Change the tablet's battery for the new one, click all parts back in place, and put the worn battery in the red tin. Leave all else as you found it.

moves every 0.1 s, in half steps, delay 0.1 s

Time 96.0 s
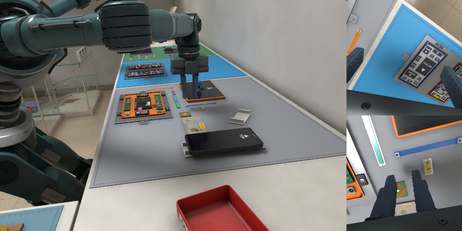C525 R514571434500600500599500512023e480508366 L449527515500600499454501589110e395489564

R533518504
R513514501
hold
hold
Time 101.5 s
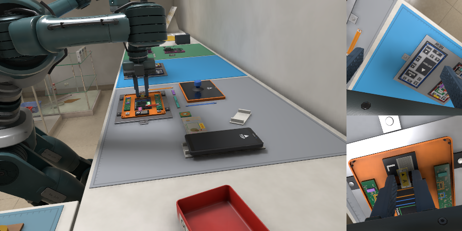C525 R470577462500600500599500511023e487510389 L449527515500600499454501589110e395489564

R504474495e498480495
R519468482500500500519
R541476459
R559486443
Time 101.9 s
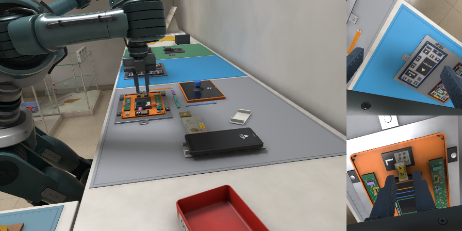C525 R472572460500600500599500512028e486507387 L449527515500600499454501589110e395489564

R568494434
R570498433
R570500433
R570500433
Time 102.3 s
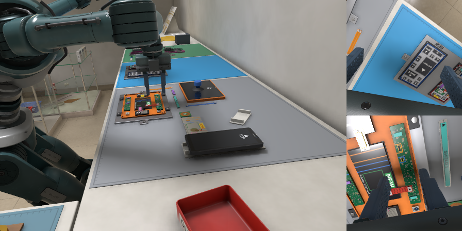C525 R486570446500600500599500511042e482508371 L449527515500600499454501589110e395489564

R570502433e477498450
R565502435
R559502443
R543508458
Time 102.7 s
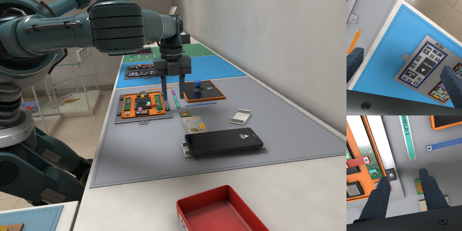C525 R501570431500600500599500511042e477508360 L449527515500600499454501589110e395489564

R527514475
R512514488
R503508497
hold
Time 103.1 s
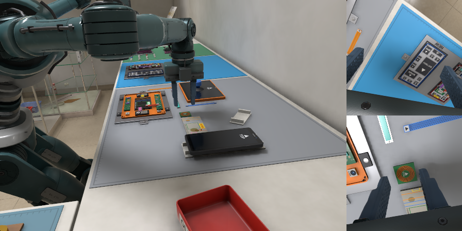C525 R507573424500600500599500511042e475509357 L449527515500600499454501589110e395489564

hold
hold
R500512496
R502524492
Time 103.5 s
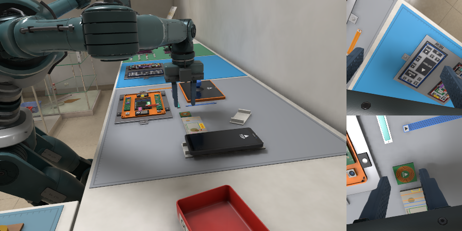C525 R507573424500600500599500511042e475510357 L449527515500600499454501589110e395489564

R502528492
R502524496
R500516500
R500510500
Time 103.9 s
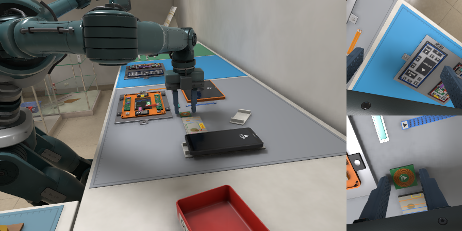C525 R507579423500600500599500512042e475511357 L449527515500600499454501589110e395489564

R500506500
R500504500
R500502500
hold
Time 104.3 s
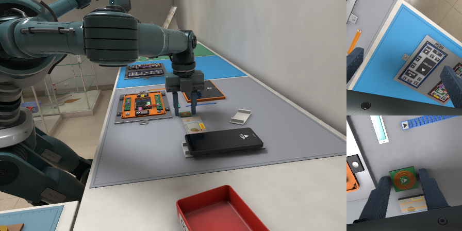C525 R507580423500600500599500512042e475512357 L449527515500600499454501589110e395489564

R500500500500500500483
hold
hold
hold
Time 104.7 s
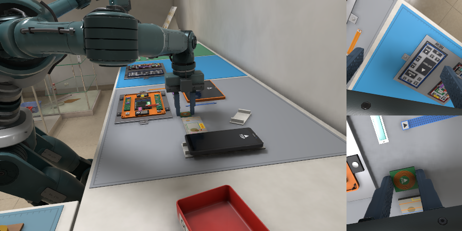C525 R507580423500600500599500512033e475512357 L449527515500600499454501589110e395489564

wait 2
R500488500
R497472501
R485458509
R468452518
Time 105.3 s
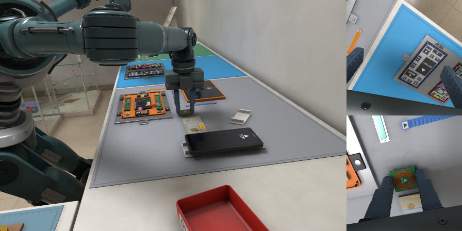C525 R507577423500600500599500512033e475511356 L449527515500600499454501589110e395489564

R444466531
R425486543e511488520
R417498548e514490526
R416500549e517496530
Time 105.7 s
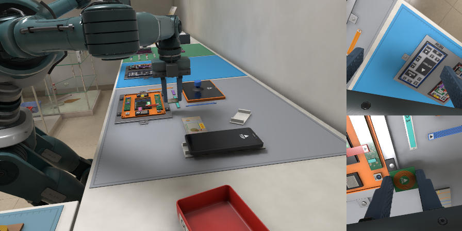C525 R496570430500600500599500511033e476508358 L449527515500600499454501589110e395489564

R417502548e520496542
R420504545
R434512538
R454522528
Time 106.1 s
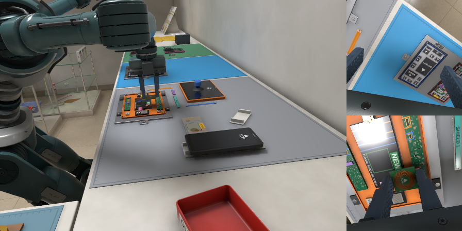C525 R478571441500600500599500511033e480507366 L449527515500600499454501589110e395489564

R476524513
R491524505
R497518501
R500514500
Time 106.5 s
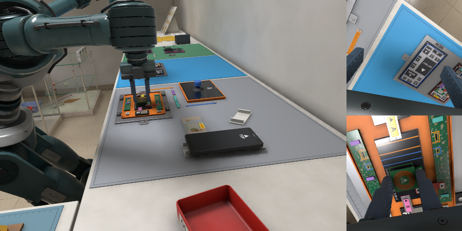C525 R471575445500600500599500511033e482510371 L449527515500600499454501589110e395489564

R503512499
R503512499
hold
hold
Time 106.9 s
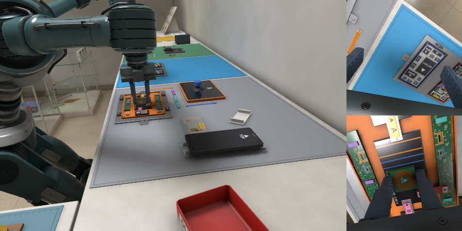C525 R471577445500600500599500512033e482510371 L449527515500600499454501589110e395489564

R503504499
R503500499
R503498499
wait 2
R503498499500500500510
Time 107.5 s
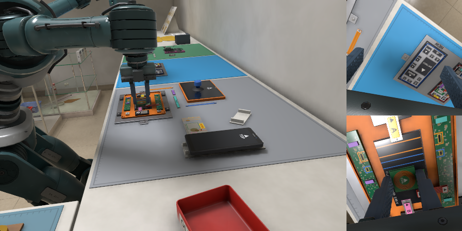C525 R471577445500600500599500512033e482510371 L449527515500600499454501589110e395489564

R503498499500500500509
hold
hold
R502490501
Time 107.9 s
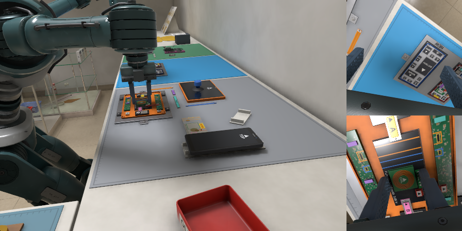C525 R471577445500600500599500511042e482510371 L449527515500600499454501589110e395489564

R509470500
R533464500500500500540
R571476499500500500540
R599488499500500500540e497488497
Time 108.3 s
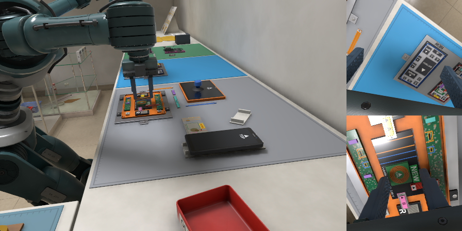C525 R475572445500600500599500511047e482508370 L449527515500600499454501589110e395489564

R610496500500500500540
R610498500500500500540
R608500499500500500536
R606502498
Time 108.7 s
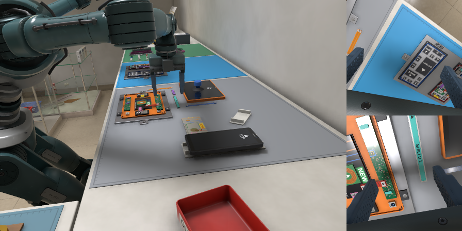C525 R498570444499600500599501511083e482507371 L449527515500600499454501589110e395490564

R599504499
R577508500
R548516500
R522516499
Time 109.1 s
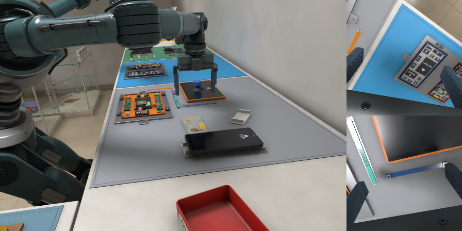C525 R518571443499600500599501511110e484509377 L449527515500600499454501589110e395490564

R506510501
hold
R500500500501500498500
hold
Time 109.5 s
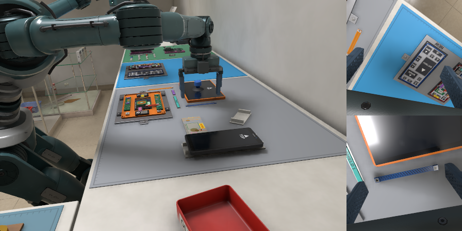C525 R521573443499600500599501511110e485510378 L449527515500600499454501589110e395490564

hold
R497512497
R495524491
R495528491
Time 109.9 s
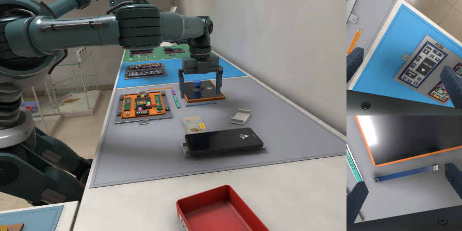C525 R521574443500600500599500512110e484510378 L449527515500600499454501589110e395490564

R495524496
R498518499
R500512500
R500508500
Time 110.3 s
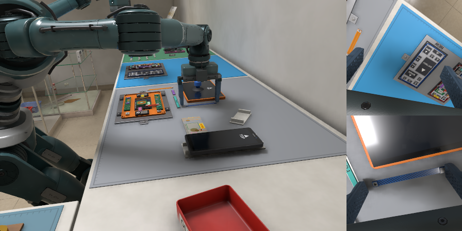C525 R520579442500600500599500512110e484512377 L449527515500600499454501589110e395490564

R500506500
hold
hold
R500504500499500502487
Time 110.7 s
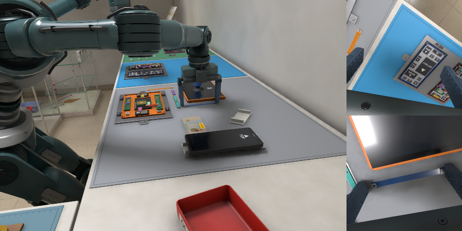C525 R520580442501600500599499512110e484513377 L449527515500600499454501589110e395490564

hold
hold
hold
hold
